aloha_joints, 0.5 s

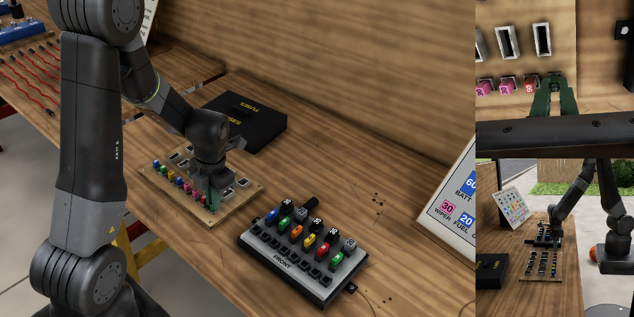R joints -20 31 111 0 38 20, 422 61 44, 0 0 -100, -1 -100 0, 11. Torso joints 449. Base. Camera -56 -493 795, 55 54 -64, 70 -72 -1
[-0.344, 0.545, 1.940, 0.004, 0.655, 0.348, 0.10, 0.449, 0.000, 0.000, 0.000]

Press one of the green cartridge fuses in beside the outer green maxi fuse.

[-0.197, 0.420, 1.909, 0.004, 0.812, 0.201, 0.00, 0.449, 0.000, 0.000, 0.000]
